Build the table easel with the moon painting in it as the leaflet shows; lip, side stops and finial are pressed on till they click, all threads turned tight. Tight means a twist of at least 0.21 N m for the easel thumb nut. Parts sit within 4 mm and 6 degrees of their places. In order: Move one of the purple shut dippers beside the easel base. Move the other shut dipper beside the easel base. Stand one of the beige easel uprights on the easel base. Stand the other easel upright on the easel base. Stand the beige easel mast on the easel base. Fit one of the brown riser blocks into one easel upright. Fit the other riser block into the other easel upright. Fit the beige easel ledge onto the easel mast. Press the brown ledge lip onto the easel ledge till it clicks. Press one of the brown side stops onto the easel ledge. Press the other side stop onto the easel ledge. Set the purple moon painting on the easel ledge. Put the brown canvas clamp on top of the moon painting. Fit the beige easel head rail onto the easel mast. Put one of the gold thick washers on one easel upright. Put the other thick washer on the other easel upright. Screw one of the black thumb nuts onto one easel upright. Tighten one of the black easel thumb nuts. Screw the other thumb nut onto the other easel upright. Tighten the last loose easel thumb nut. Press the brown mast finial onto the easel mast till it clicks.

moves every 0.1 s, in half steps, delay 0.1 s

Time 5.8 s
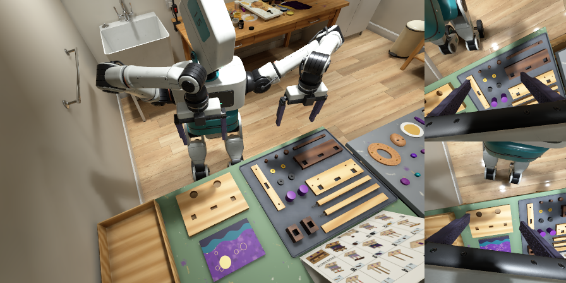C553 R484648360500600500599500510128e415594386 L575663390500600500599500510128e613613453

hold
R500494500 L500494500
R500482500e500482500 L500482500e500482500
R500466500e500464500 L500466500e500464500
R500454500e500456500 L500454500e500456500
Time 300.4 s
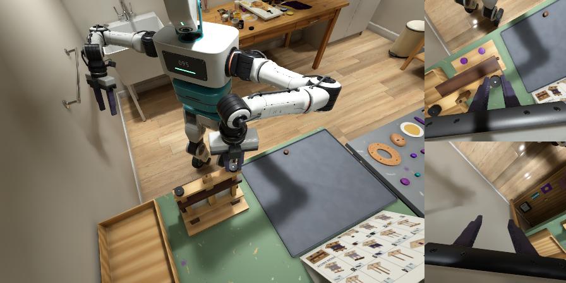C553 R365664421484594470588500453067e351617510 L508650331500600500600500498028e573603363

L499500502499600502500
L497500500500596500500
L498500499502576501500
L498500499502554501500
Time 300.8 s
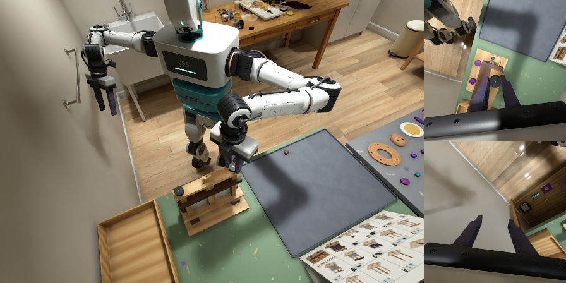C553 R365664421484594470588500453067e351617510 L508650331500600500570500428028e573605363

L500500500500542500500
L499500502500540500500e502496501
L499500502500542500500
L498500499502542501500
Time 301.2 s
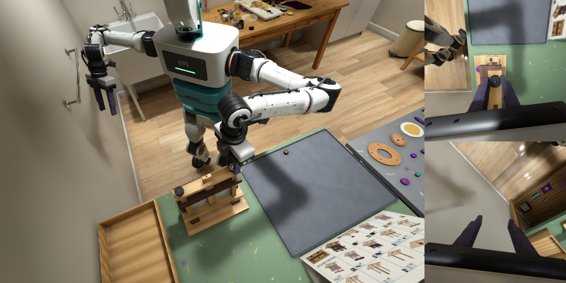C553 R365664421484594470588500453067e351617511 L508650332500600500544500410028e573604363

L498500499502542501500
L499500502500540500500
L499500502500526500500
hold
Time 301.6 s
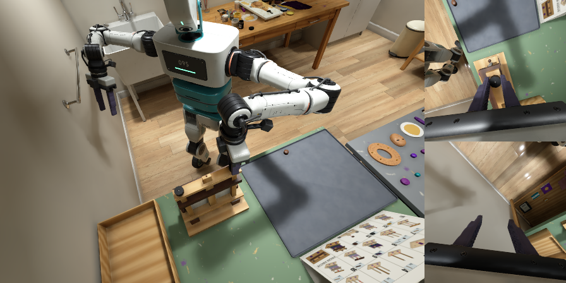C553 R365664421484594470588500453067e351617511 L508650331500600500521500402028e573605363

hold
L497500500500500500500
L497500500500498500510
L498502499502498501509
hold
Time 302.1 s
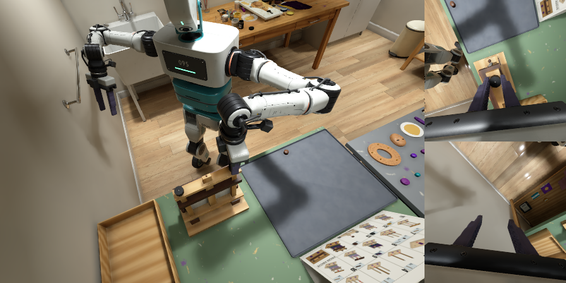C553 R365664421484594470588500453067e351617511 L508650331500600500521500402028e573605363

hold
L500498500
L502484501
L503468503499502502497
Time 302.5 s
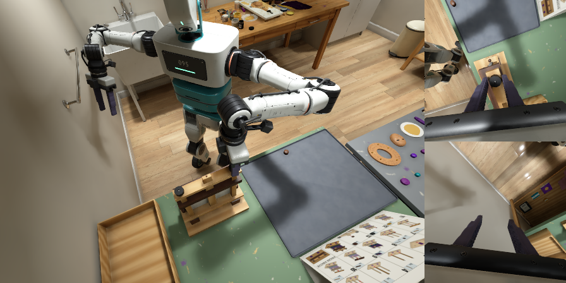C553 R365664421484594470588500453067e351617511 L508650331500600501522501402037e573605363

L510462506498506506500
L522466511498510511500
L540486524500518516500
L556512536501528517500
